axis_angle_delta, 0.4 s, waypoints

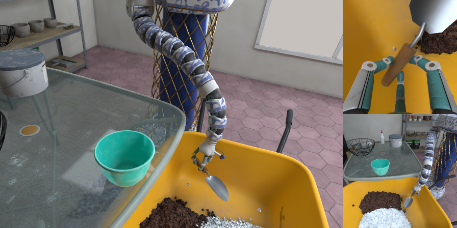R 452 486 515, 24 -12 -96, 79 -55 27, 37, tips 0 -23 149, 24 15 148, -23 16 148. Camera 1351 781 1474, -72 -40 -57, -53 85 7

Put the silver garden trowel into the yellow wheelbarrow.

position: 0.0 0.0 -10.0; rotation: 0.73 -0.63 0.26 0.2; gripper: 2.2; thumb: 0.0 2.1 -0.8; index: -0.8 -1.5 -0.5; middle: 0.7 -1.5 -0.5
